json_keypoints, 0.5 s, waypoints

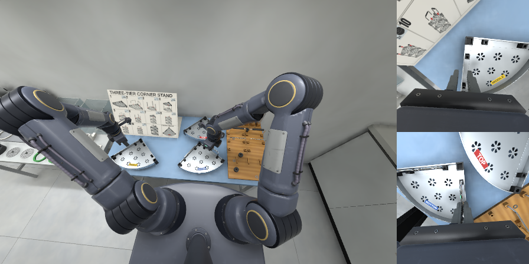R 395 -41 90, 0 0 -100, 82 -58 0, 3. L 391 473 81, 0 0 -100, -71 -71 0, 20. Base. Camera 43 7 785, 55 4 -84, 8 -100 0
{"right": {"points": [395.2, -41.1, 209.6, 385.4, -34.7, 89.6, 404.6, -48.2, 89.6]}, "left": {"points": [390.7, 473.9, 200.9, 376.8, 459.3, 80.9, 405.1, 487.7, 80.9]}, "base": [0.0, 0.0, 0.000]}

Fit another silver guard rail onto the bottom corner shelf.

{"right": {"points": [395.1, -40.9, 199.4, 386.5, -35.4, 79.4, 403.3, -47.1, 79.4]}, "left": {"points": [390.8, 474.0, 200.7, 376.9, 459.4, 80.7, 405.2, 487.9, 80.7]}, "base": [0.1, 0.3, 0.000]}
